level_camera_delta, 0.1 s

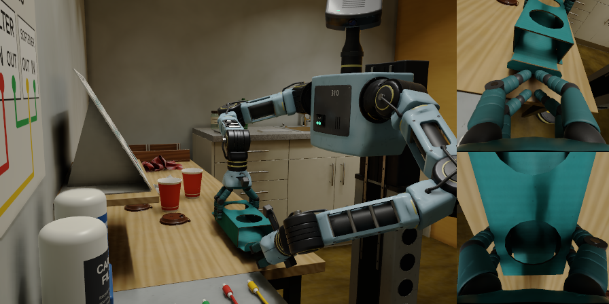R 27 355 1133, 0 100 0, -96 0 -28, 99, tips 18 -56 131, 19 59 131, -19 59 131, -19 -57 131. L 95 379 889, -23 53 82, 89 -22 39, 4, tips 18 10 131, 19 -10 131, -19 -10 131, -19 10 131. Base. Camera 415, 0 15 99, 100 -1 0

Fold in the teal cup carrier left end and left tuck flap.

R501503499500500500485t500530501i500451498m500452499r500544499 L495498516523494495501t500500501i500500501m500500500r500499499 B500500500
